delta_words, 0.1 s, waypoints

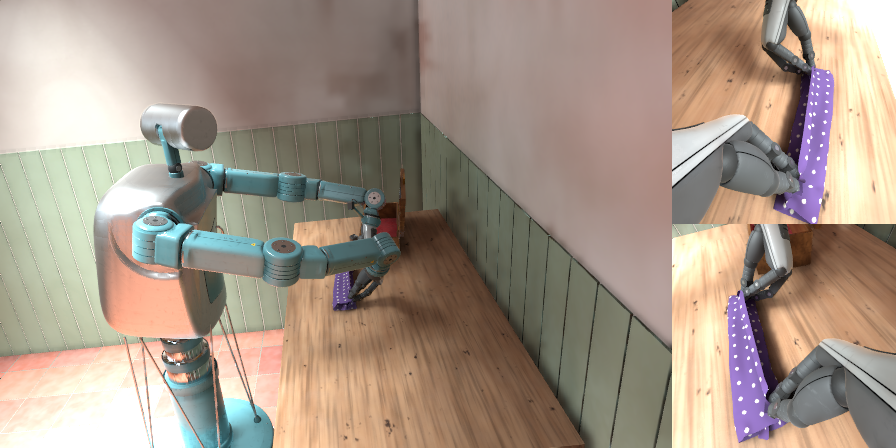R -18 760 1264, -70 71 3, 52 49 70, 0, tips 14 39 125, 19 50 125, 3 47 126. L -21 758 1462, -71 71 3, -45 -49 75, 0, tips 13 -41 126, 23 -49 125, 3 -50 126. Base. Camera 796, -4 39 92, 100 9 0

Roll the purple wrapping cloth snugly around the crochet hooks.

R up 3 tipaway 0t502501498i502506501m500509500 L up 3 tipaway 0t503499498i499495501m501493499 B500500500
